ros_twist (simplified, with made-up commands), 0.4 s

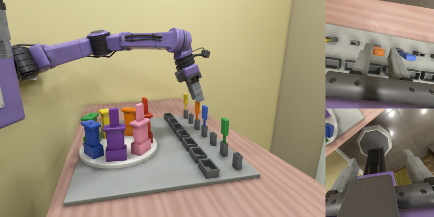R 334 -130 1177, 0 0 -100, 0 -100 0, 94. L 665 365 1010, 34 13 -93, 35 -94 0, 36. Base. Camera 646 -385 1174, -14 95 -27, 99 14 -1

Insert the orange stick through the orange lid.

right_twist: {linear: {x: 0.000, y: 0.000, z: 0.000}, angular: {x: 0.00, y: 0.00, z: 0.00}}
right_gripper: {position: 0.094}
left_twist: {linear: {x: -0.002, y: 0.000, z: -0.042}, angular: {x: 0.00, y: 0.00, z: 0.00}}
left_gripper: {position: 0.036}
cmd_vel: {linear: {x: 0.000, y: 0.000}, angular: {z: 0.000}}
